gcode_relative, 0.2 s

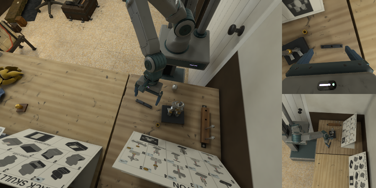R 499 -120 899, 31 -8 -95, -24 -97 0, 109. Base. Camera 760 -78 1526, -40 -11 -91, -21 98 -2

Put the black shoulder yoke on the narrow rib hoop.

G91 G1 X2.9 Y-9.1 Z-24.9 A-0.3 B-1.6 C-0.9 S108.8
